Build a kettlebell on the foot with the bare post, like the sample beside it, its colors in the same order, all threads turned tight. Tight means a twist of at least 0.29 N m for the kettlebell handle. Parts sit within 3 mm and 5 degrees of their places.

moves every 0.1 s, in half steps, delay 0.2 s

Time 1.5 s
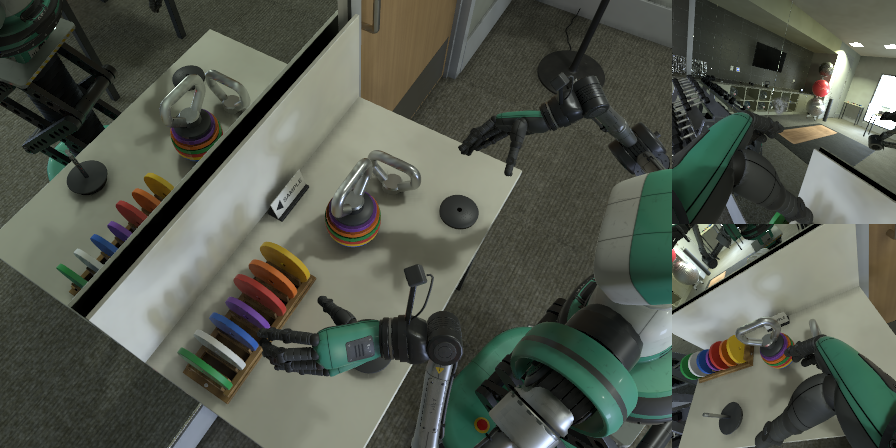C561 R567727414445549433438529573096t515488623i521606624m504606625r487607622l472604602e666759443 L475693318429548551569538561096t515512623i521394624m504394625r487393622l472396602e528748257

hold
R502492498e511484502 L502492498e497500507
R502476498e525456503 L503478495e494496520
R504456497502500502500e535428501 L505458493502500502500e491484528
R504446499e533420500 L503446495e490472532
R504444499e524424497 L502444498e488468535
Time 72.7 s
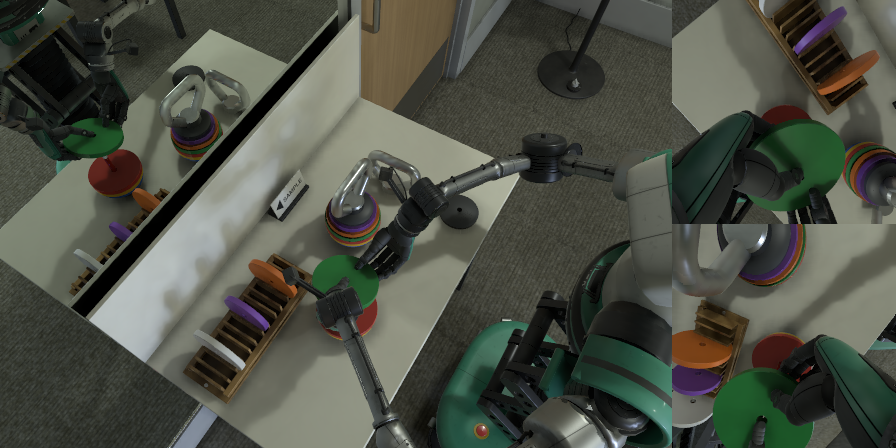C561 R503762370428541445524590536012t516536623i520564625m504561624r488559622l472561609e603743425 L490758355532556577543419540016t522468624i522435625m504440624r488443620l473440609e529707254

R503516493516500487500 L481530483509504492500i500505500l500499500
R504516497514500489500i498480492m500492497 L484526483507502493500t500500501m500501500
R504508497511500492500 L490518488503502495500i500507499
R504504499507500495500 L494510491502500498500i500507498
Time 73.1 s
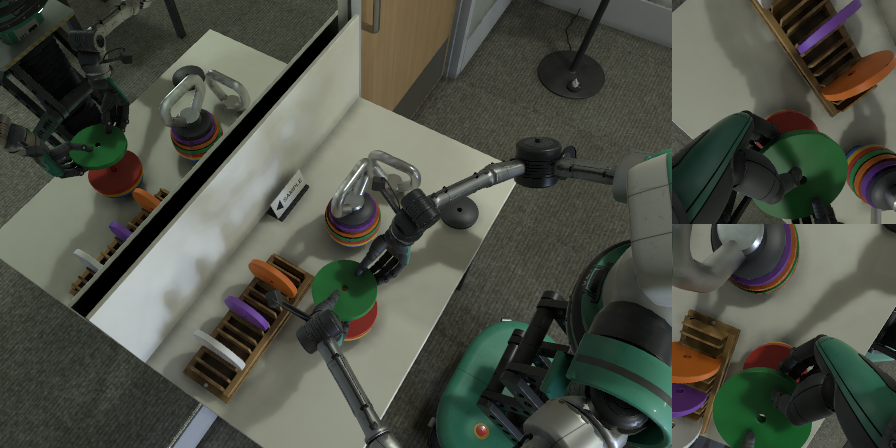C561 R502767369431553450532584544011t516536623i523563625m504561624r488559622l472561609e599741421 L486765352538548579538414534018t521469623i522434626m504438625r487440621l472438609e529710253

Li500508498l500501500
L500496498500500500500i500508498m500502499r500502499
Li500508498
L502494498
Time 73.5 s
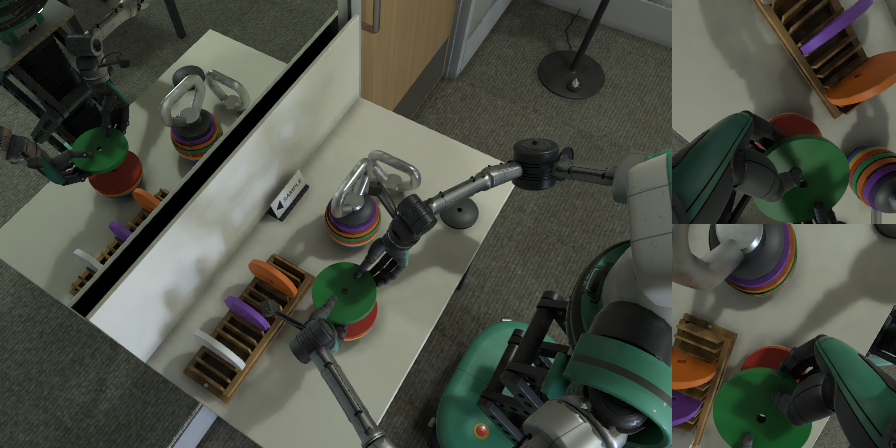C561 R502768369432555452534582546011t516536623i522563625m504561625r488559622l472561609e598740420 L485768351539546580537413532017t521469624i523435625m504438625r487441621l472438609e529711254

R506496501 Li499508498r501502500
R506498501 L504496497
R508500500 L504498497i499508497
R508504500t495524490r501493497 L506500497r500502499
R508506500 L506502497
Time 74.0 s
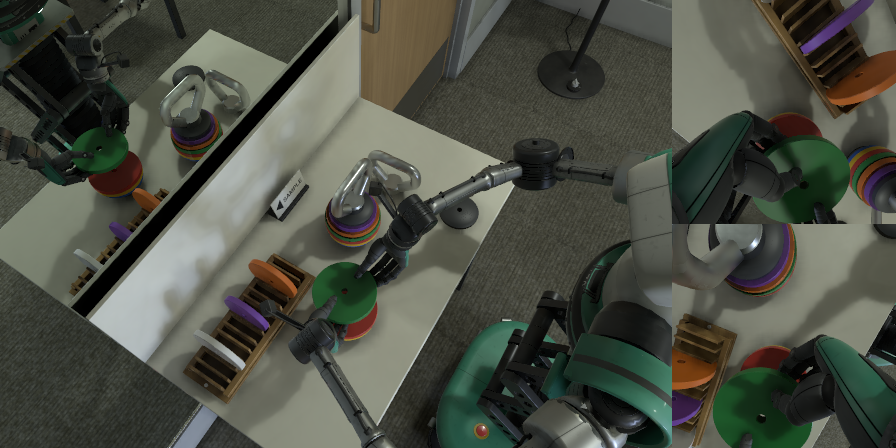C561 R503769369432555452534582546011t516536623i522563625m504561625r488559622l472561609e598740420 L485768351539546580537413532016t521469624i523437625m504439624r488441621l472438609e529711253

R508506500 L504504497
R506506501 L502504498i499508498
R504506501 L502504498l501501499
R504508501t495523490m501493496 L502504498r500502499
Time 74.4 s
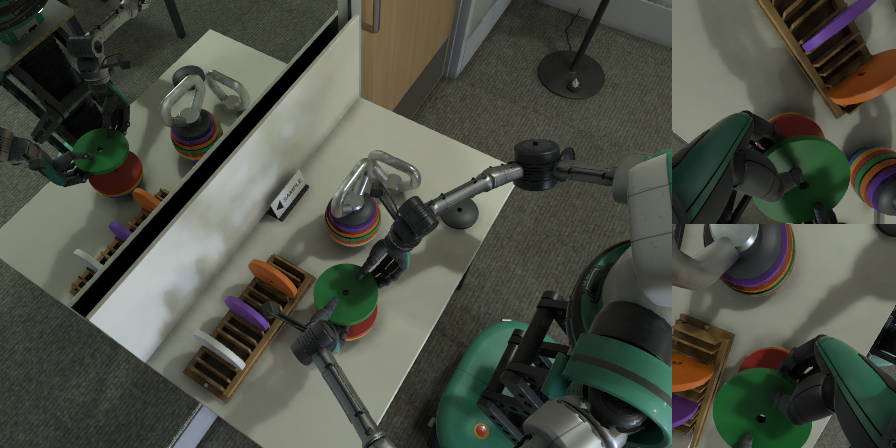C561 R503771369432555452534582546011t515535623i522563625m504561625r488559622l472561609e599741420 L486770351539546580537413532016t521469624i523437625m504439624r488441621l472438609e529711253

R506506501 L502502498
R506506501 L500502498i499509498
R504504501 L500502498l500501500
R504504501 L502500498i500509497
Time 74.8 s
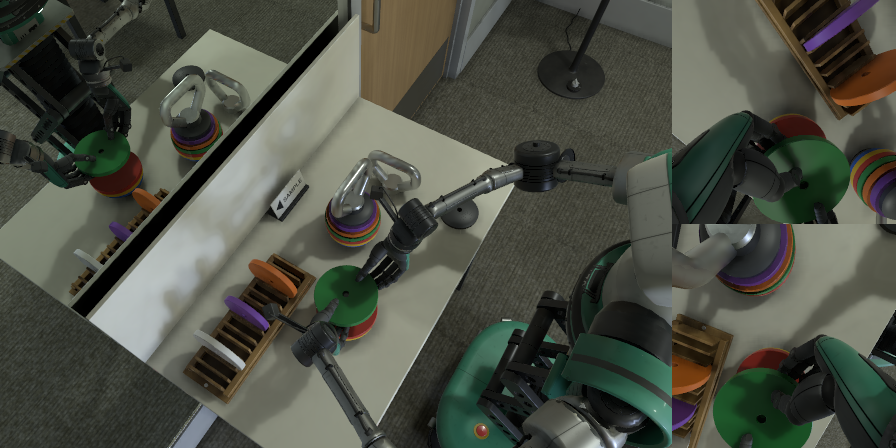C561 R503773369432555452534582546012t515535623i522563625m505561624r488559622l472561609e599742420 L486772351539546580537413532016t521469624i522437625m504439624r488442621l473439608e529712254

Rt496524489
hold
Li499508497l500500501
hold
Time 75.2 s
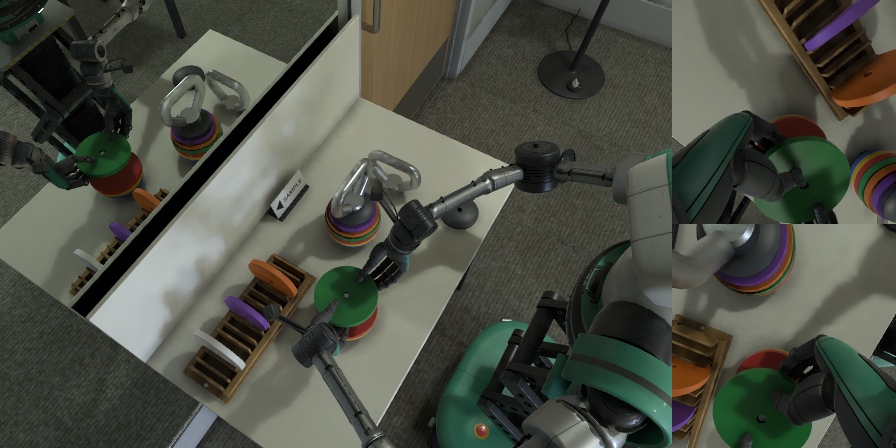C561 R503774369432555452534582546012t515535623i522563625m505561624r488559622l472561609e599743420 L486773351539546580537413532015t521469624i523438625m504439624r488442621l473439608e529712254

R504498499t496518493i499485495m500494498r500495497 L502494498t498503500i499504498m501497501r500496500l500496501
R504502499t499506498i499495498m500498499r500498499 L502498498t496503500i499503498m501495501r500495500l500494500
R504506499t500499500i500501500m500501500r500501500l500501500 L502502498t495503500i499503498m501495501r500493500
R504508501t500499500i500501500l500502500 L499506496i499504498m500497500r500494500l500497500
R504508501t499498500i501500500m500501499r500501500l500503500 L499510496t498501500i499505498m499499500r500497501
R504508501m500500499l500502500 L496510491i499506499
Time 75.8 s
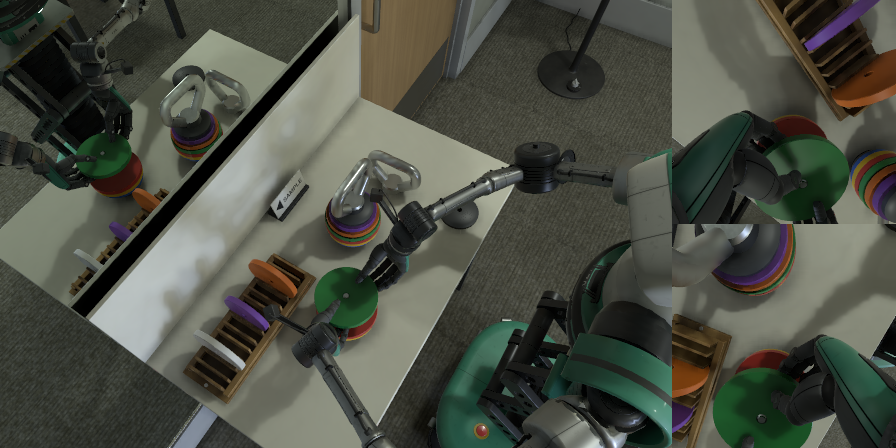C561 R503775369432555452534582546015t516535623i522566626m505563625r487561622l472562609e599743420 L486774351539546580537413532024t517472624i522433625m505434625r487435621l472433609e529713254

R504508501i500498499 L493510485m499501500
R504508501t500499500r501498499 L488508480t499500501i499508499r500501500
R504506501i499496499m500497499 L485508476t499500500
R504506501r501497498 L481506473i500509498m500502499
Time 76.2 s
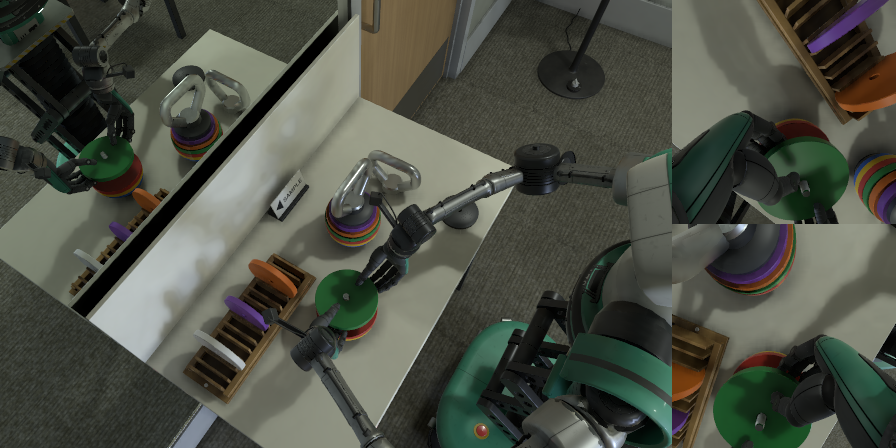C561 R503778369432556452534582547019t515533623i522569626m505566625r487563623l472564609e600745420 L485777349539546580537413532026t516473624i521431626m504433626r487433622l472432609e529713254

R504508501i500495498 L478504470498498502500i501509498
R504518501i500494498m500497498 L474484472491496508500i501509497m501503499
R505528503m500497498r500497499 L470464479482492514500i500499500m501504499e496476503
R507526505 L461444499472486522500i500496501m500501500
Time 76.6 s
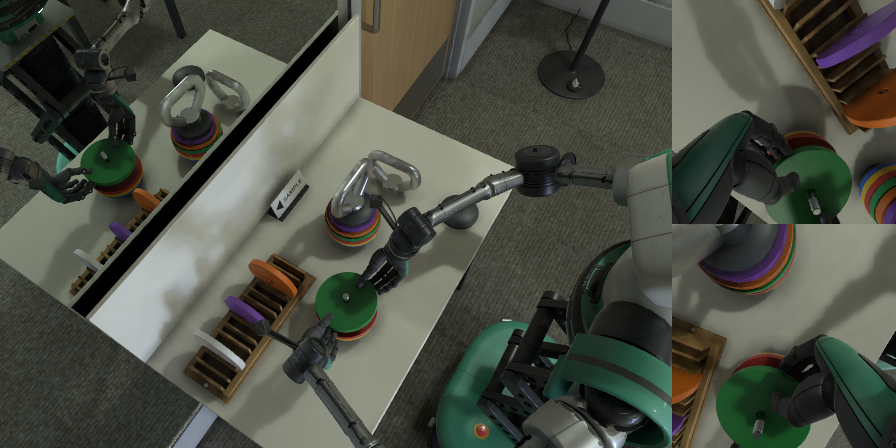C561 R503781369432556452534582547018t515533623i522567625m505565625r488563622l472564609e601746419 L480779344538547580538413533022t515472624i521439624m503433625r487434622l472432609e529714253

R512514510i500497500 L453434519465482529500i500495502m500499500
R517502513m501498500 L451432542460480536500
R519500517 L456440557459480539500
R524496518 L461450571457482539500
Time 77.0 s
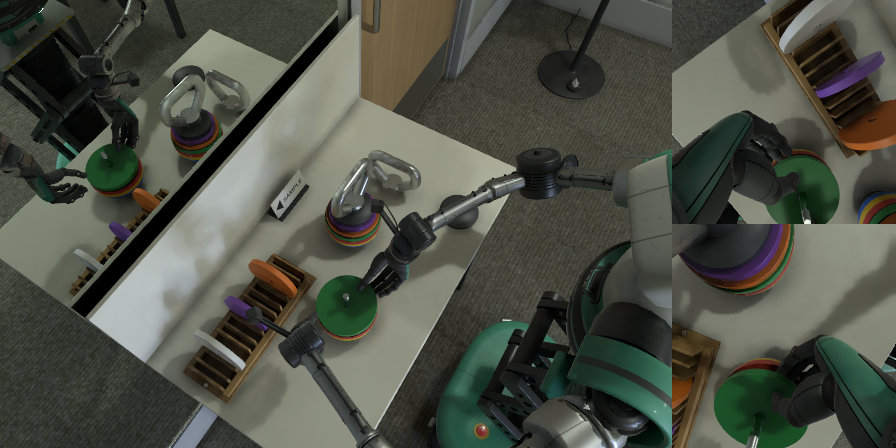C561 R505786370432556452534582547017t515533623i522566625m505564624r488562621l472564609e603748421 L470768344521567571546429553023t515472624i521435625m504435625r487434622l472432609e526706259

R526494519i500499500r500500501 L462462579455484539500
R529488523t500498501m499500501r499506501l500504500e524508518 L462478587455486539500e480468650
R525472524t500497501i499502501m499502501e522512510 L462494589455488539500
R512448522502498498500t500497501m499503501e507510497 L463514584454490535500
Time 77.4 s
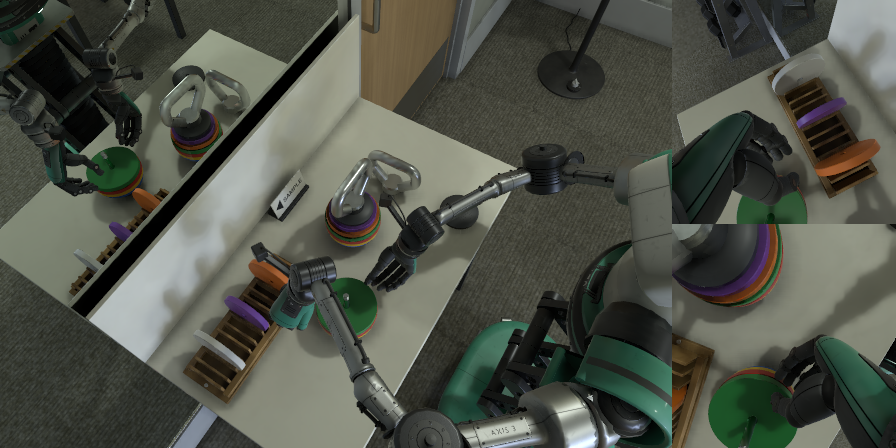C561 R510785374432556452534582547015t515533623i522563625m506562624r488561621l472564609e607750425 L461759358492587548553463576023t515472624i521434625m504434625r487434622l472432609e520699284

R498432521e490498492 L468534575457492531500
R489432516t500498501 L476544556468494524500
R488448512502500500500 L484544534477496517500
R493470505 L492530514488498510500
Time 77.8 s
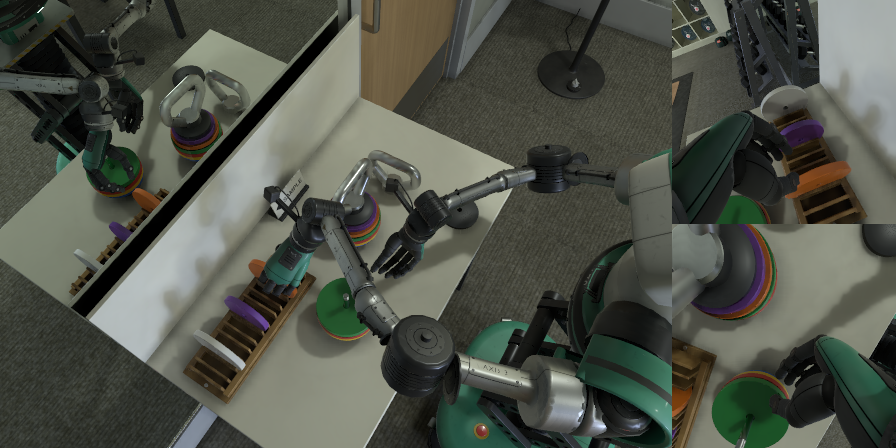C561 R512774379433557452534581547020t515529624i521565626m505565625r487566622l472568609e607749424 L453762373469593520552499585023t515472624i521434625m504434625r487434622l472432609e524703315

hold
L502502498
hold
R502500500
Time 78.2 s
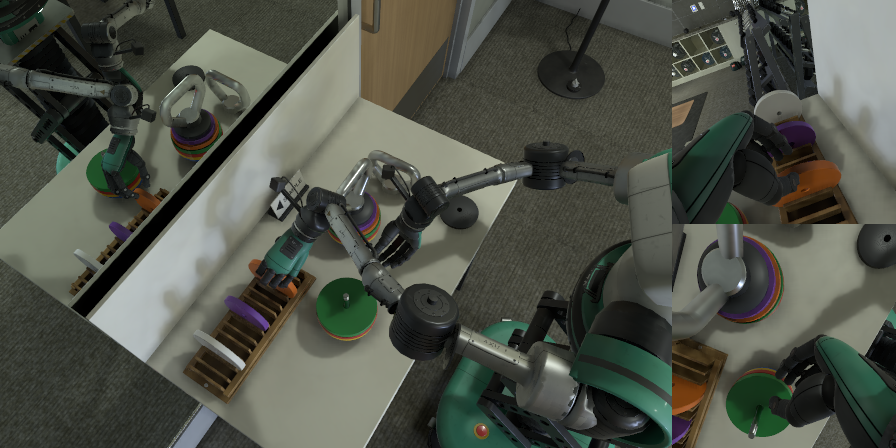C561 R510769380433557452534581548022t515528625i521565626m505565625r487566622l472568609e606748424 L451766376463592512551509586023t515472624i521434625m504434625r487434622l472432609e526707321

hold
L500500500
L498502500
hold
hold
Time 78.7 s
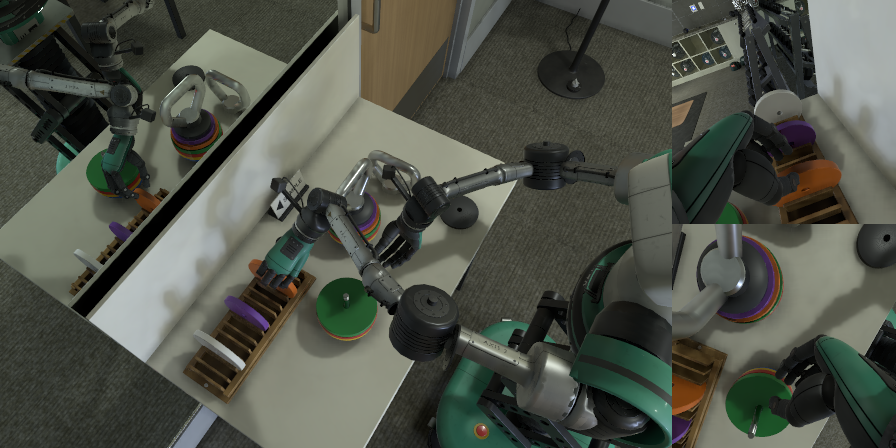C561 R510769380433557452534581548022t515528625i521565626m505565625r487566622l472568609e606748424 L451767376463592512551509586023t515472624i521434625m504434625r487434622l472432609e526707321

hold
L501510504500500498500
L499524506
L497536507502500498500
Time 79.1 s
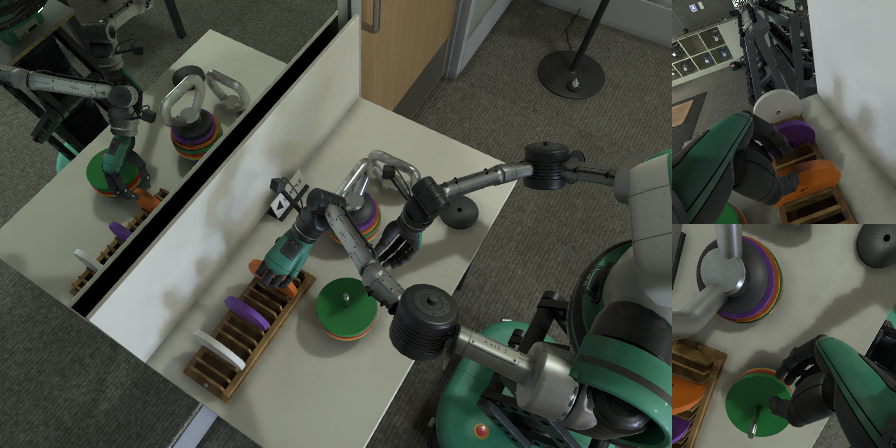C561 R510769380433557452534581548022t515528625i521565626m505565625r487566622l472568609e606748424 L451768376463592512551509586023t515472624i521434625m504434625r487434622l472432609e526708322

L495540505
L497534505
L499526504
L498514500
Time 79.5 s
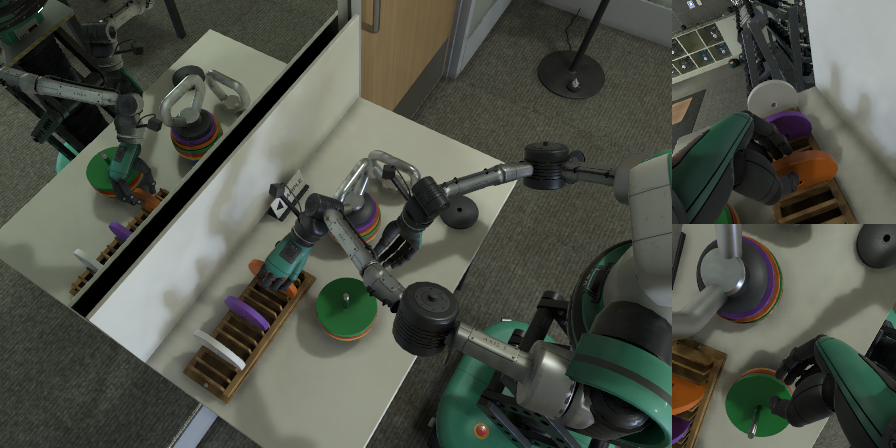C561 R510769380433557452534581548022t515528625i521565626m505565625r487566622l472568609e606748424 L450775377464593513551508586023t515472624i521434625m504434625r487434622l472432609e528713325

hold
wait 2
Rt500495500i500505500m499505500r500505500l500505500 Lt500496500i500505500m500504500r500505500l500506500
Rt500490500i500510500m499510500r500510500l500510500
Rt500487500i500513500m500513500r500511500l500512500 Lt500496500i500505500m500504500r500505500l500506500
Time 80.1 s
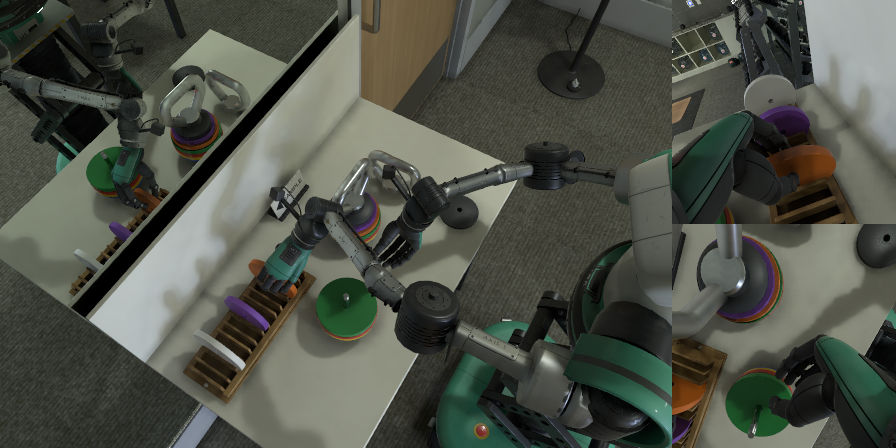C561 R510769380433557452534581548022t515528625i521565626m504565625r487566622l472568609e606748424 L450777377464592513551508586023t515472624i521435625m504434625r487434622l472432609e529715326

Rr500509500l500509500 Lt500497500i500505500m500504500r500505500l500506500
Lt500497500i500505500m500504500r500505500l500506500
Lt500499500i500501499m500504500r500506500l500503500
Lt500501500i500500499m500504500r500500499l500500499
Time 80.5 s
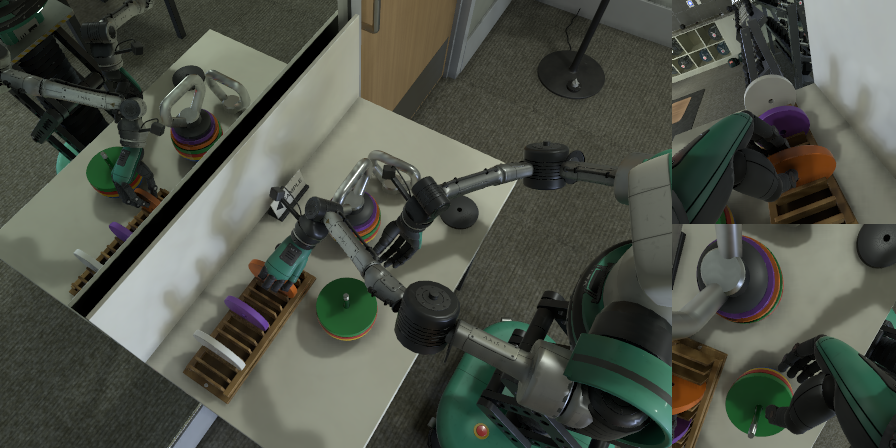C561 R510769380433557452534581548048t515515625i521579626m504579625r487579622l472581610e606748424 L449777377464592513551508586013t515468624i521441626m504440625r487441622l472440610e528715326

Li500499500m500502500r500499499
Lt501486496i500508498m500502499r500503499l500502499
L502500502t503472490i499515495m500505497r501503499l500501500
Lt504464483i499519492m500509495r501505498l501502500
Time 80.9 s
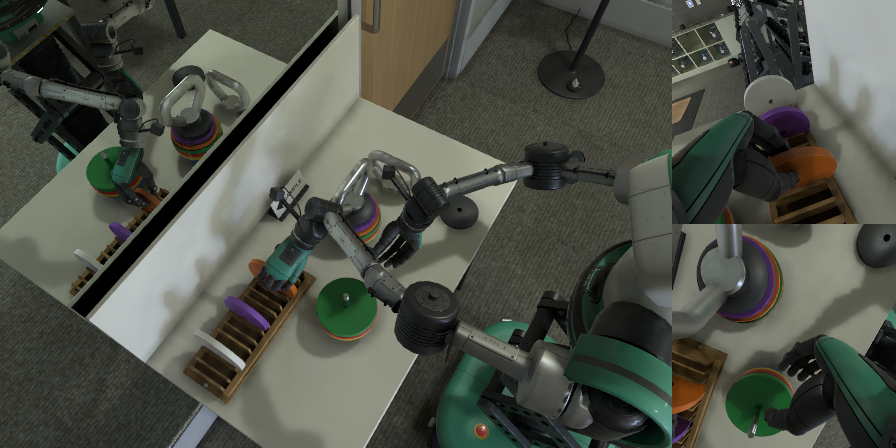C561 R510769380433557452534581548050t515514625i521579626m504579625r487580622l472582610e606748424 L449777377464592513551508586012t515469624i521441625m504442626r487441621l472441609e528715326

Lt504466484r501506498
R500492500496500503500 Li499520491m501510495r500505498l501503499
R500480500488498510500
R499472496475496519500 Lr501505498
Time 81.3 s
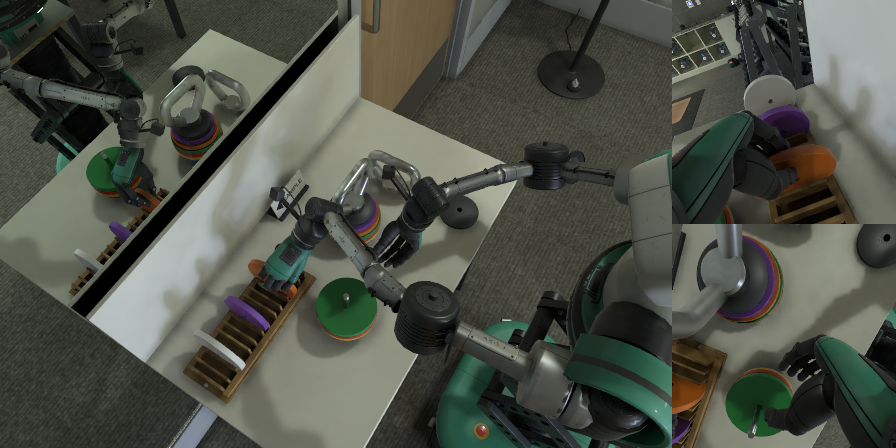C561 R510769380433557452534581548050t515514625i521579626m504579625r487580622l472582610e606748424 L449777377464592513551508586008t516465624i523443625m504442625r488442622l473441609e528715326

R496468491466494527500 L500494500t502465483m500508496l499501500
R491470487461492532500 L498484500
R489472484460492536500 L498468500i490519491l500502500
R488476482460494538500 L500446500
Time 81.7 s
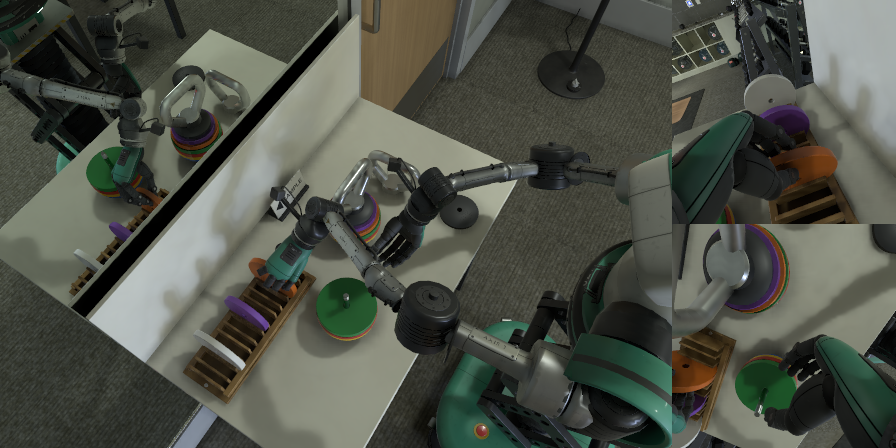C561 R509763378428537441521592533050t515514625i521579626m504579625r487580622l472582610e613754426 L450777377465593513551507586008t517467624i529445625m504443624r488443621l473442609e528714326

R490478480461496540500e546542487 L502424500
R488480480461498542500 L503408495498502502500t506464482l502503499
R486482480464500544500 L503386493498506502500e491432473
R483484477464502544500 L505374485498508502500
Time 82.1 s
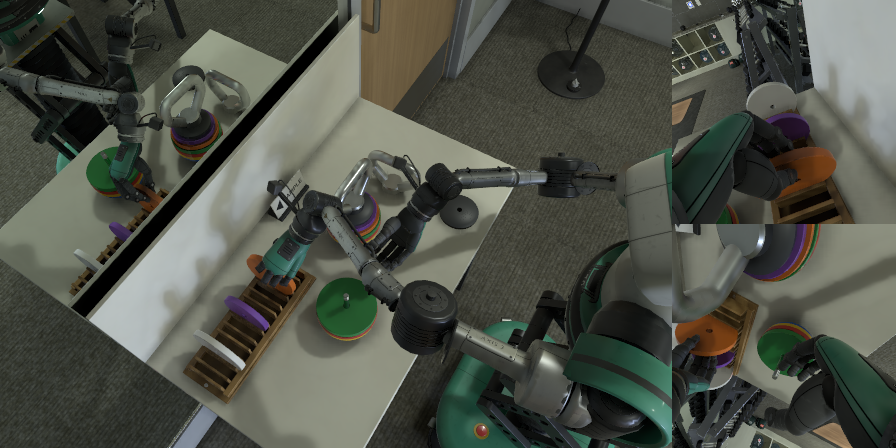C561 R506757374426499433494600506050t515514625i521579626m504579625r487580622l472582610e621762423 L449768378465593513551508586008t514467624i525444625m504443624r488443621l472442609e527708323

R483484475464504544500 L510370469498510502500
R481482475463506542500e515532452 L523374459496512503500i495521490l501501500
R481484473463508542500e505524454 L533374451496514503500
R479484474463510540500e496526438 L547380448498514502500
